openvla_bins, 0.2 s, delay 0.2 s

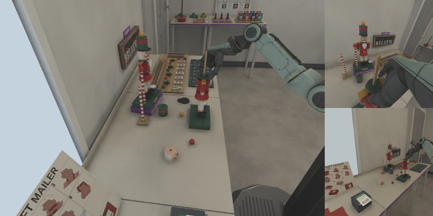R 211 -172 968, -37 84 39, -47 -53 71, 36, tips 19 18 149, 19 94 150, 8 52 89, -13 48 79. Base. Camera 739, -3 -79 -61

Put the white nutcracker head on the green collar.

129 127 128 128 128 128 81 128 128 128 128 128 128 128 128 128 128 128 128 128 128 128
